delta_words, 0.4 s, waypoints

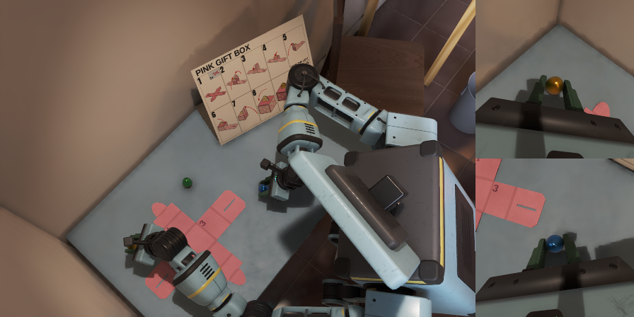R 39 1275 480, -51 85 10, 18 0 98, 33. L -367 1257 298, -70 69 17, 23 0 97, 33. Base. Camera 1321, -3 91 42, 100 4 0

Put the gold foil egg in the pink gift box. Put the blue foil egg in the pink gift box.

R left 69 up 14 near 55 ccw 27 close 3 L right 122 down 4 away 10 cw 9 close 4 B500500500
